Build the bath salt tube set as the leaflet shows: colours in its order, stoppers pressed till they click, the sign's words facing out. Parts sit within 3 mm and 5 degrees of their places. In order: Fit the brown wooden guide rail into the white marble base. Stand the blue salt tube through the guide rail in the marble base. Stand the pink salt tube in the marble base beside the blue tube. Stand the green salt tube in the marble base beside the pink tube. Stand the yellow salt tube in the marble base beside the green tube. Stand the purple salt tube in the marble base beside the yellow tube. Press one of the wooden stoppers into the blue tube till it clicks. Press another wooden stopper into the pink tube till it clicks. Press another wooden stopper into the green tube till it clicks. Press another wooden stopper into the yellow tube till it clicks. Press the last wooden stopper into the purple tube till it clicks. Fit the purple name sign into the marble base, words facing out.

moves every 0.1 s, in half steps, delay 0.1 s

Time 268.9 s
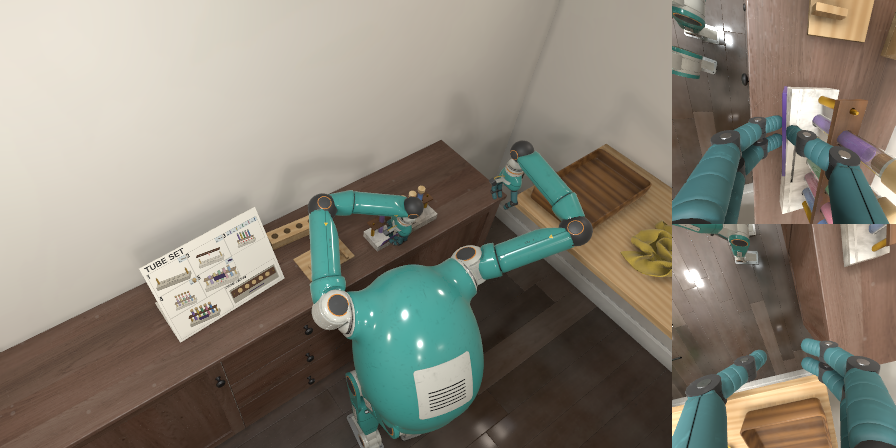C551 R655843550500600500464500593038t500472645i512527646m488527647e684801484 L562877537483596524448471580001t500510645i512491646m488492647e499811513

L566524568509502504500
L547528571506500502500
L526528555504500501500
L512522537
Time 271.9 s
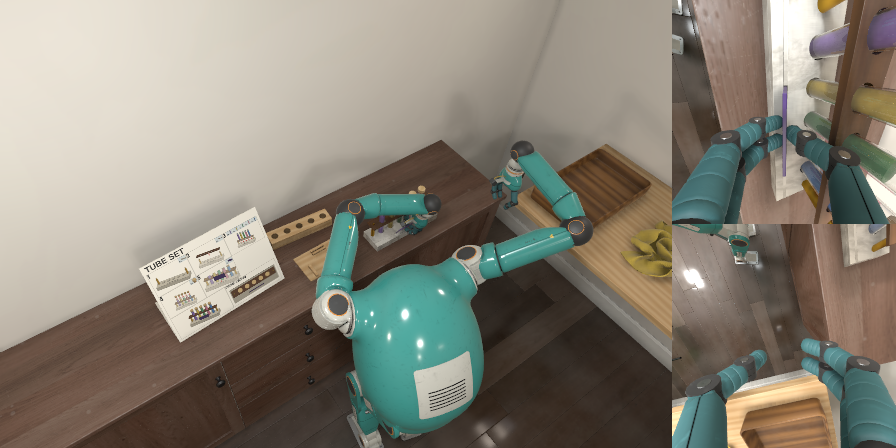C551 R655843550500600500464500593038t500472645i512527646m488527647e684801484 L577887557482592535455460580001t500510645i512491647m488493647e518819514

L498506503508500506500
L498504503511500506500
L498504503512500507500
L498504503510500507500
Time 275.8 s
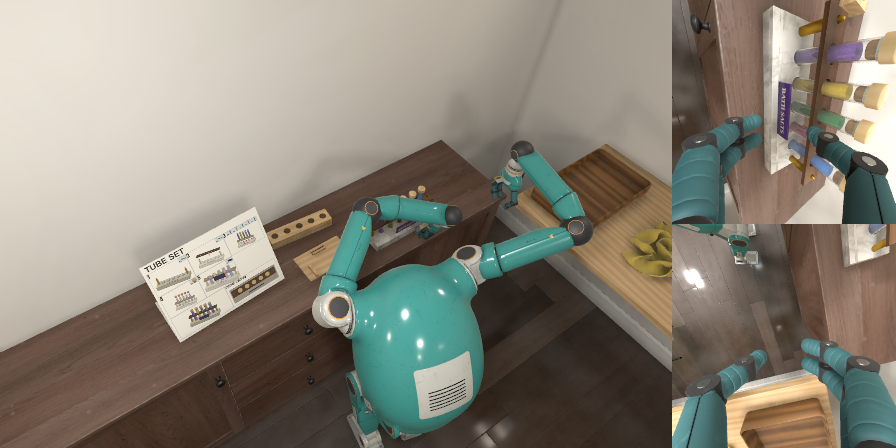C551 R655843550500600500464500593038t500472645i512527646m488527647e684801484 L583873549468581550457441568052t500535646i512466647m488466647e529810509

L511474486480500487500
L508482489486500492500
L505490494491500496500
hold
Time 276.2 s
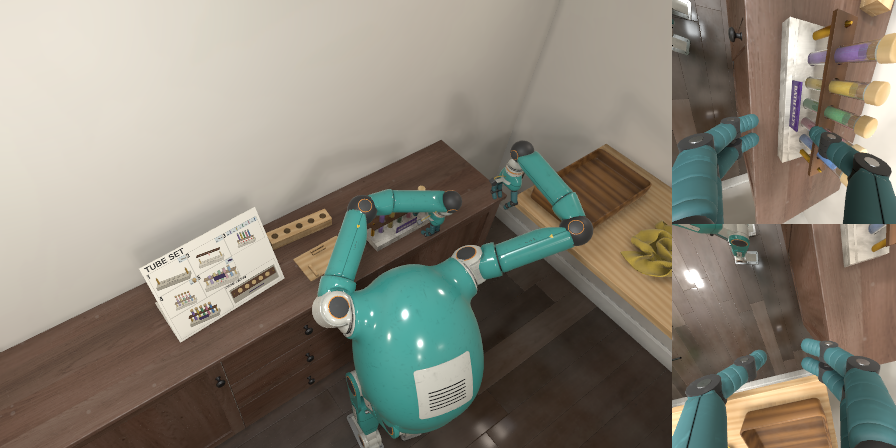C551 R655843550500600500464500593038t500472645i512527646m488527647e684801484 L586868545477590537452456576056t500537646i512464647m488464647e527809509

hold
L500500500
hold
hold
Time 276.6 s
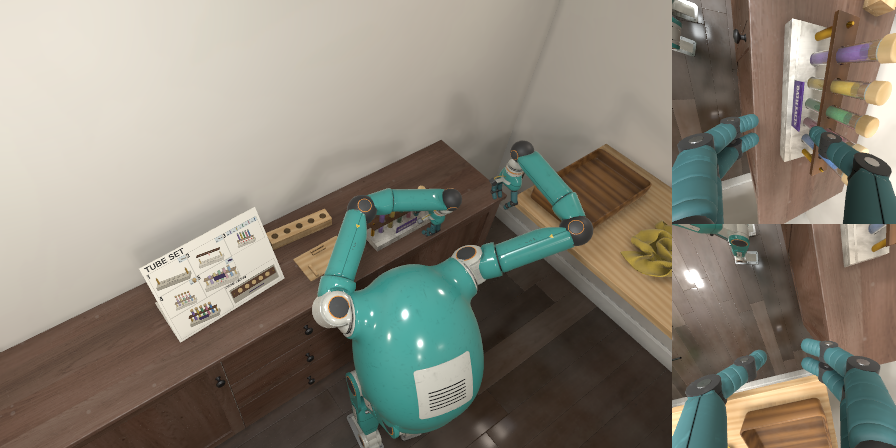C551 R655843550500600500464500593038t500472645i512527646m488527647e684801484 L586867545477591535452458577056t500537646i512464647m488464647e526809509

hold
hold
hold
hold
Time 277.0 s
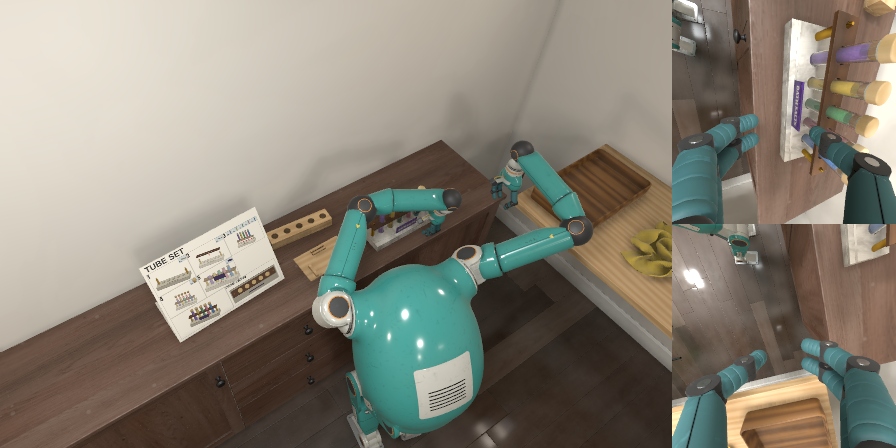C551 R655843550500600500464500593038t500472645i512527646m488527647e684801484 L586867545477591535452458577056t500537646i512464647m488464647e526809509

hold
hold
hold
hold
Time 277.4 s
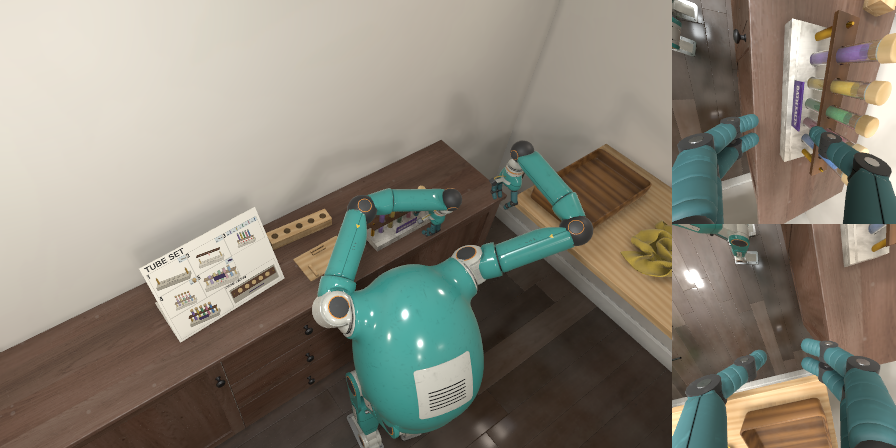C551 R655843550500600500464500593038t500472645i512527646m488527647e684801484 L586867545477591535452458577056t500537646i512464647m488464647e526809509

done
